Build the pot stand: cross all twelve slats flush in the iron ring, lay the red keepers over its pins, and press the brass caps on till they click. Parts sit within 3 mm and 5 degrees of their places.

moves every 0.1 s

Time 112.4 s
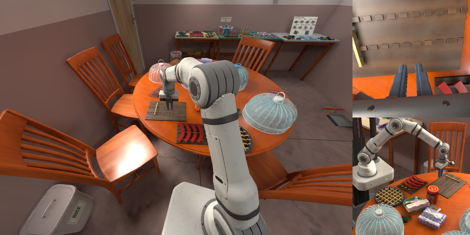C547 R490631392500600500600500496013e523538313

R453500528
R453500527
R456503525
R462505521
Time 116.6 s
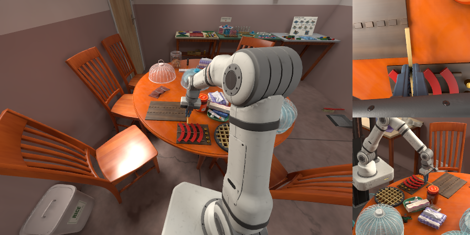C547 R521634379491600501599509496005e539527301

R552500476
R552500476500500502500
R553499477
R554499478500500502500
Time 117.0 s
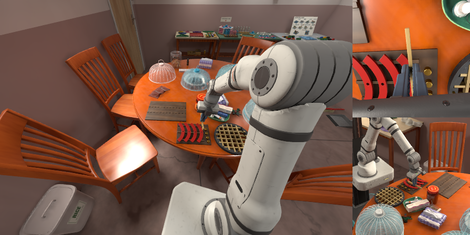C547 R544634369488599501599512496005e548523293

R553500478
R553500478499500502500
R553500479499500502500
R554500481500500502500
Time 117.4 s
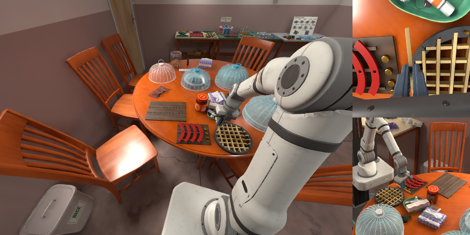C547 R566634360484599501599516496005e555521288

R554500480500500501500
R554499480500500501500
R555500480500500501500
R554501481500500502500
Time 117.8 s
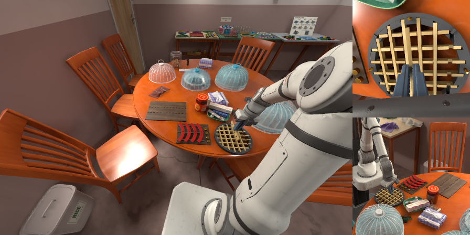C547 R588634352482598502598518496005e563521285

R548507483
R539513487499500501500
R523517492
R509516497
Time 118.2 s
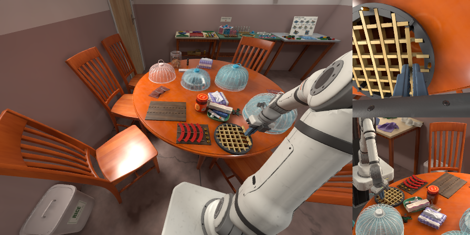C547 R602639348480598501598520496005e571523287

R500510500
hold
R500500500
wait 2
R500501500
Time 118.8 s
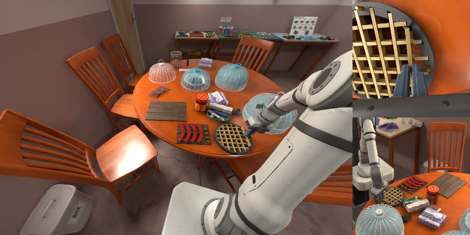C547 R602641348480598501598520496005e572524289

R500503500
R500504500
R501503500
R502502500
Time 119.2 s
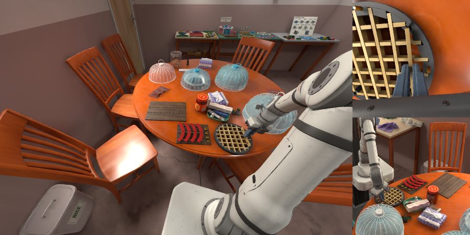C547 R602642348480598501598520496005e573524289

R503502500500500499500
R502503500500500495500
R500503500500500490500
R500505500500500488500
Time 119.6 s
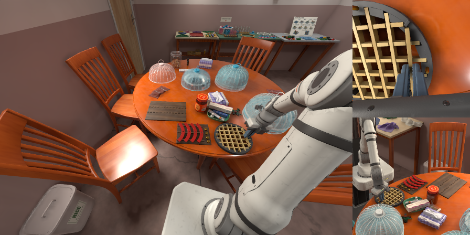C547 R603643348487599501599513496005e572524289

R500505500499500489500
R500505500499500492500
R500504500500500495500
R500502500500500497500
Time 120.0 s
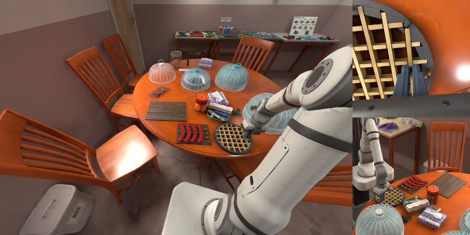C547 R602645348499600500600501496005e568523289

hold
R500500500500500500500
hold
hold
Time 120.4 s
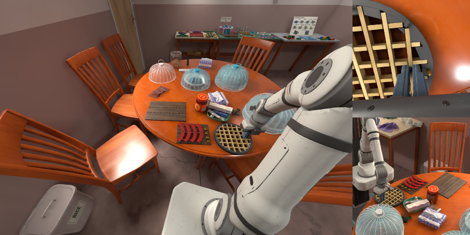C547 R602645348500600501600500496005e568523289

R500499500500500500510
R500499500500500500508
hold
R500498500
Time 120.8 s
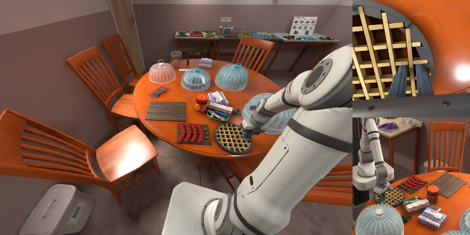C547 R602645348500600501600500496013e568523289

R500491500
R497483500
R485476501500501500500
R470474502500503500513
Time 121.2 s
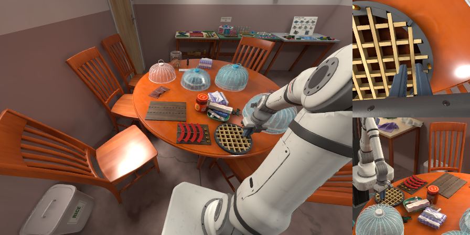C547 R601640348500600501600500496013e565521285

R456482503500503500500
R449492504500504500500
R446499504500504500500
R445500504500504501500
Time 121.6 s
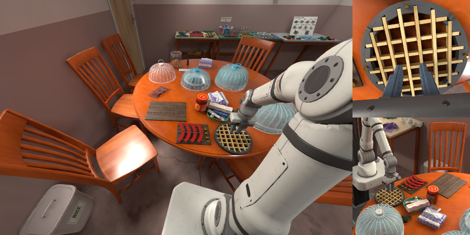C547 R580634349501600501599499490026e556518279

R445500504500504501500
R445500504500504501500
R445500504500504501500
R445501504500504501500
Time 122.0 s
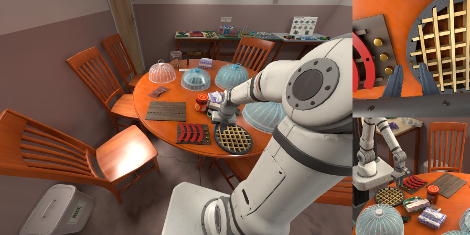C547 R557634350500600500599500484026e550517278

R449505504500504500500
R457509503500503500500
R472511502500502501500
R486512501
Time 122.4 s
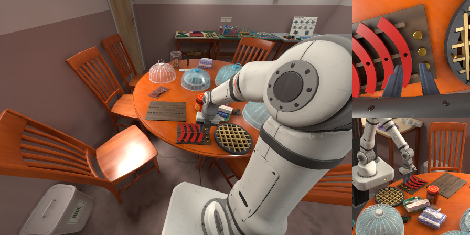C547 R540637351500600500598500480026e546518281

R496508501
R499503500
hold
hold
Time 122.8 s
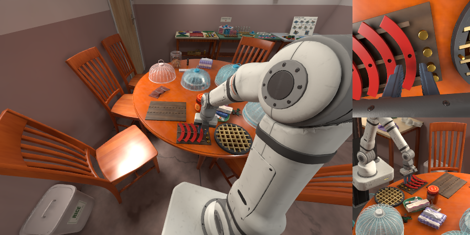C547 R539639352500600500598500479026e545519282

R500505500
R500509500
R500512500
R500511500
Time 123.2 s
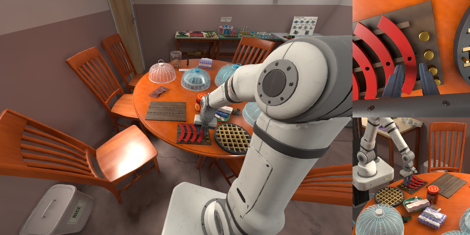C547 R539643351500600500598500479026e545519285

R500508500
R500505501
R500502500
hold
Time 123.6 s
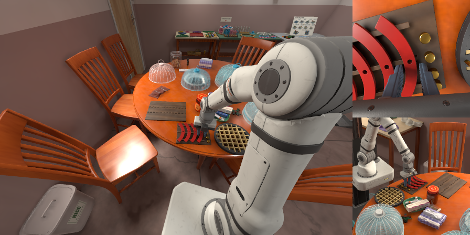C547 R539645352500600500598500479026e545520286

R500500500500500500474
R500500500
hold
hold
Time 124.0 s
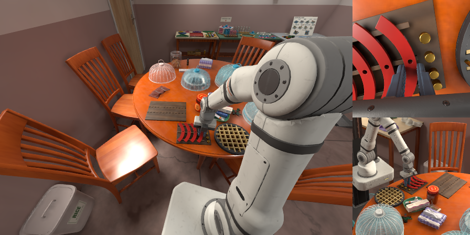C547 R539645352500600500598500479018e545520287

hold
hold
R501490500
R505481499
R521475497
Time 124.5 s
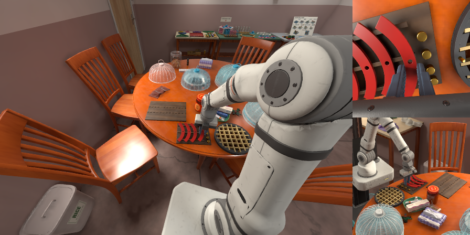C547 R540640351500600500598501480018e545519284

R538476495
R551484494
R555493493
R558498493
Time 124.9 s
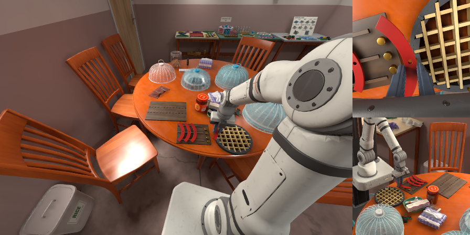C547 R561634349499600500598501479018e550517277

R558500492
R558501492
R558501493
R559500493
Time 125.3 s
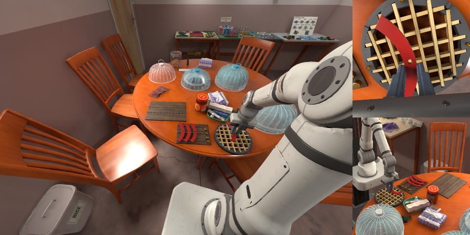C547 R585634346499600501598501479018e557518278

R558501492
R554504493
R547508494
R532512496
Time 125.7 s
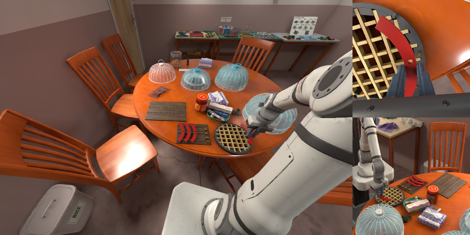C547 R604635344499600500598501479018e565520281

R516513498
R505508499
hold
R500500500
hold
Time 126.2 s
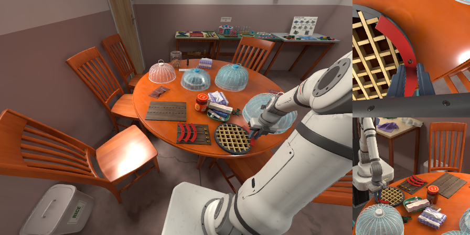C547 R608639344500600500598500480018e568521284

hold
R500501500
R500503500
R500505500
R500506500
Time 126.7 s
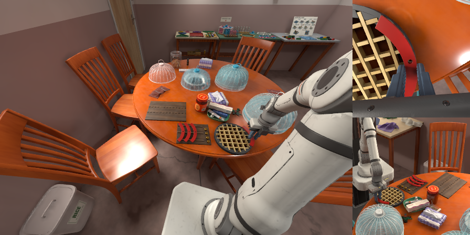C547 R608640344500600500598500480018e569522284

R500507500
R500507500
R500506500
R500504500
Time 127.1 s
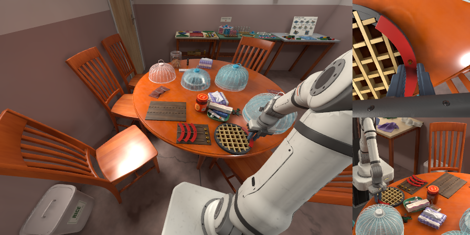C547 R608643344500600500598500479018e570522286

R500502500
hold
hold
R500500500500500500510
R500499500500500500508
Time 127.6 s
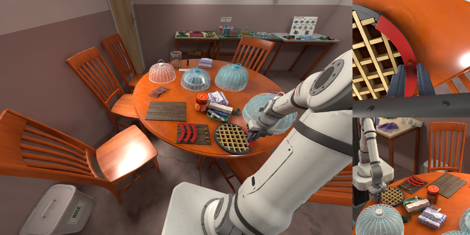C547 R608643344500600500598500479020e570523286

hold
R500498500
R500491500
R497482500
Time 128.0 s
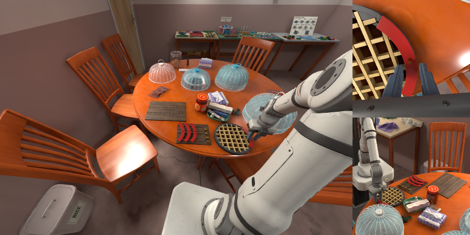C547 R608641344500600500598500479026e569522285

R481478502
R463480505500499500500
R450487507
R446495507500499500500
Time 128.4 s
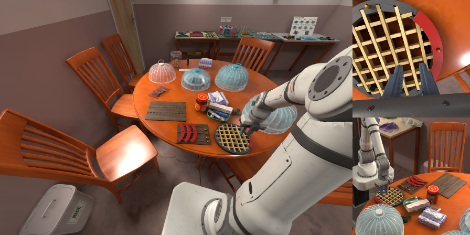C547 R593634346500600500598500480026e561519280

R444499508500499501500
R443500508500499501500
R444500508500499501500
R444501507500498500500
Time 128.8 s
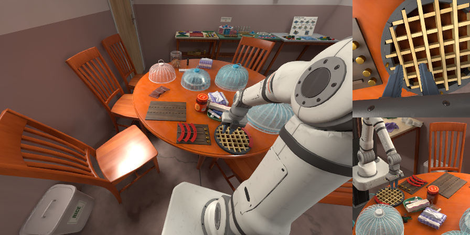C547 R572634348500600500598500482026e554518278

R444500508
R443500508
R443500508500499501500
R444501508
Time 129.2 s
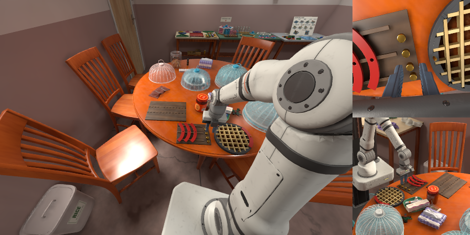C547 R546634351501600500599499484026e548517278

R449504507500499501500
R455509506500499501500
R470512504
R485512503
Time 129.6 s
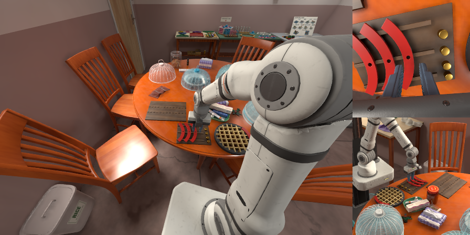C547 R530638353500600500599500485026e543519283

R496508501
hold
hold
hold
R500505500
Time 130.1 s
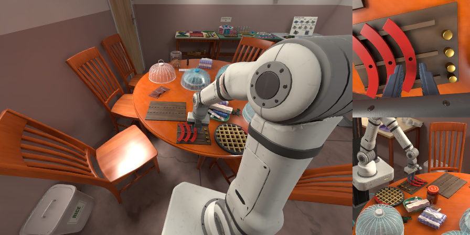C547 R530639353500600500599500485026e542519285

R500509500
R500512500500499500500
R500511500
R500508500
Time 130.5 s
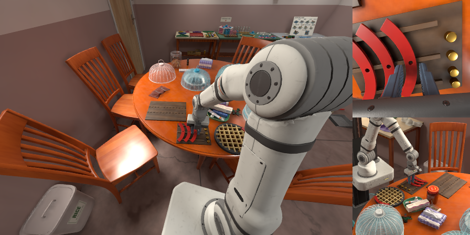C547 R530643353500600500599500485026e542520287

R500505500
hold
hold
R500500500500500500474
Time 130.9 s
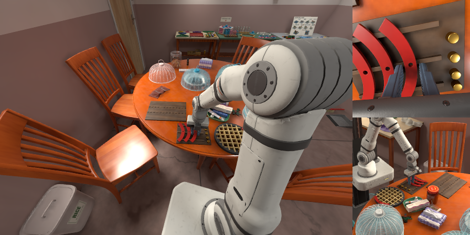C547 R530645353500600500599500485026e542521288

hold
hold
hold
hold
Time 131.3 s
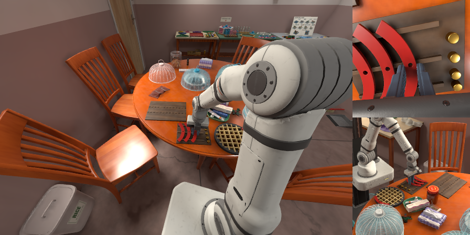C547 R530645353500600500599500485018e542521288

hold
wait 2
R501490501
R503481501500498500500
R511477503500491500500
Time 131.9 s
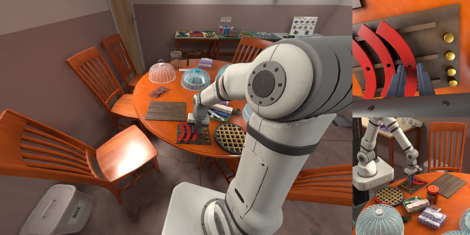C547 R531640354500600500599500488018e542520286

R520480506500485500500
R525486508500481500500
R526491508500481500500
R526495508500480500500
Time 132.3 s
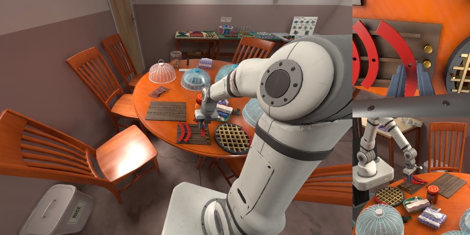C547 R541635357499600500599501514018e545519284

R526497508500480500500
R525499507500480499500
R525500507500481499500
R525500508500481500500
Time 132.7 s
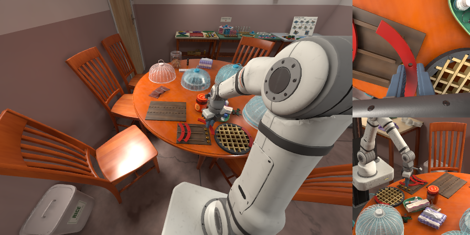C547 R551634360500600500591500541018e548520286

R526500508500480500500
R525500508500480500500
R525500508500480500500
R525500508500481500500
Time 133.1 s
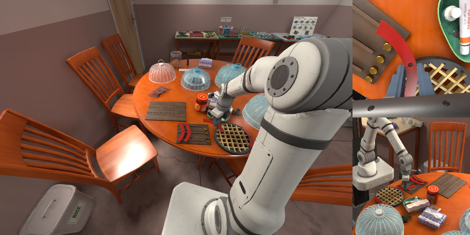C547 R562634364499600500576501566018e552521289

R526500508501481499500
R526499508501480499500
R526500508500480500500
R525500508500480500500
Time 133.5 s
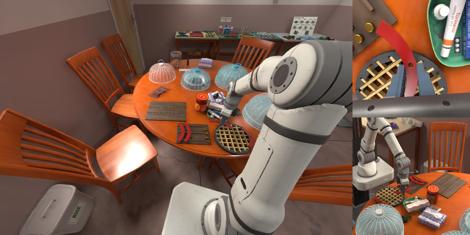C547 R571634367500600500557500582018e556522292

R525500508500481500500
R525500507500481499500
R525503508500481500500
R523505507500481500500
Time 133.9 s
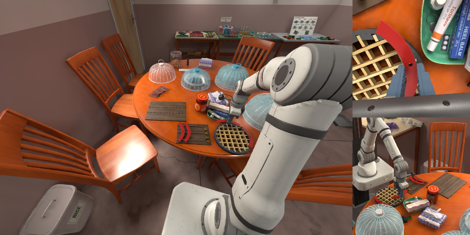C547 R583635371500600500529500596018e560525296

R521507506501483500500
R515509504501489499500
R509510503500494499500
R503507501
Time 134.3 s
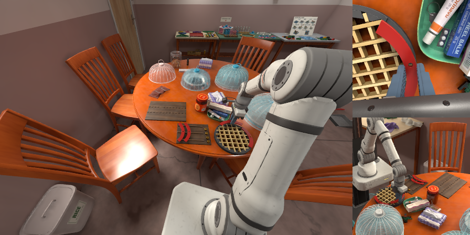C547 R588639372501600500515500599018e563527299

hold
hold
hold
R499501500500504500500
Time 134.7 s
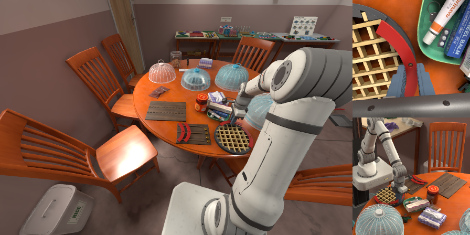C547 R588639372501600500515500599018e564527300

R499502500500507500500
hold
R500502500500502500500
R500504500
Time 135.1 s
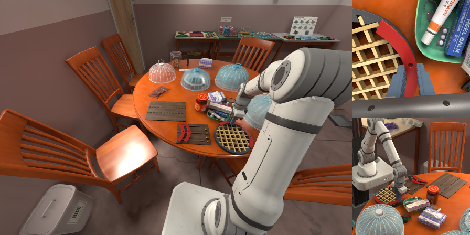C547 R588640372501600500521500598018e564527300

R500506500
R500507500
R500507500
R500506500
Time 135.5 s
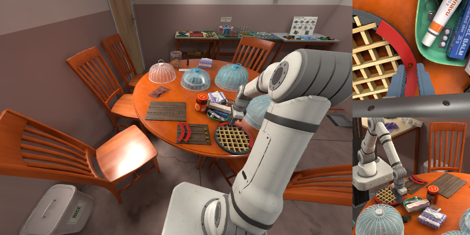C547 R588643372501600500522500598018e564528302

R500504500
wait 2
R500500500500500500510
R500500500500500500508
hold
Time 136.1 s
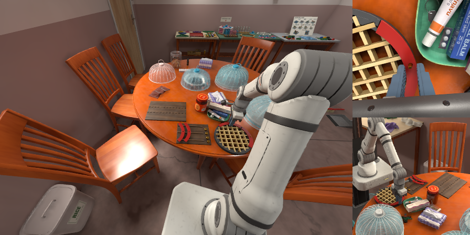C547 R588643372501600500521499598019e564528302

R500498500
R500490500
R498482500500498500500
R489479498500492500500
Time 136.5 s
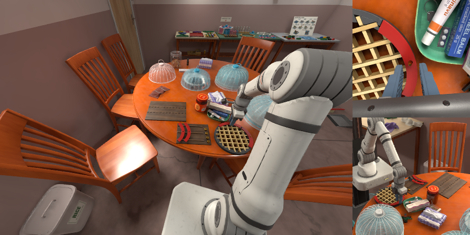C547 R588640372501600500521499598026e563527300

R479481495500485500500
R474487494500481500500
R473494493500480500500
R473498494500480500500
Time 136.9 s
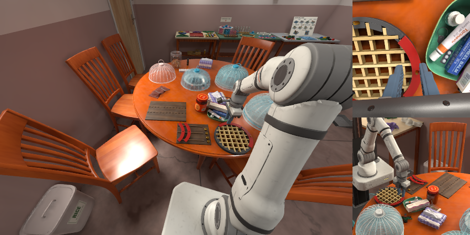C547 R578634370501600501496499600026e558524295

R473499494500480500500
R473499494500480501500
R473500494500480501500
R473500494500480500500
